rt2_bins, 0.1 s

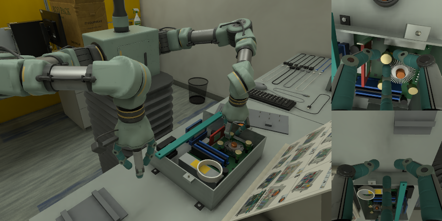R 491 -303 187, 0 0 -100, -87 49 0, 32, tips 0 -24 147, 21 12 147, -21 12 147. L 513 135 73, -8 15 -99, 79 61 2, 27, tips 0 22 147, 19 -11 147, -18 -11 147. Base. Camera 833 -525 587, -62 59 -51, 70 72 -2

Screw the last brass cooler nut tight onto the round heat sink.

0 128 128 128 128 128 128 197 128 128 128 128 128 128 128 128 128 128 128 128 131 122 170 207 128 128 128 128 128 128 128 128 128 128 128 128
